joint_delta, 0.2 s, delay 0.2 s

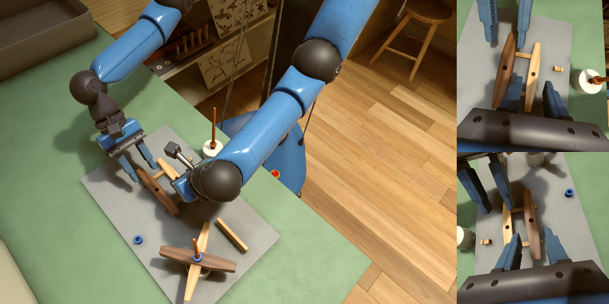R joints -5 27 60 39 -77 102, 624 -34 72, 14 63 -77, 98 -22 0, 42. L joints -3 31 56 36 -93 80, 584 61 69, -13 -57 -81, -98 21 0, 38. Torso joints 755. Base. Camera 816 327 724, -46 -29 -84, -57 82 4

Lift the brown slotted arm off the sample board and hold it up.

R500505469504520483500 L500506468500521485500 B500500500
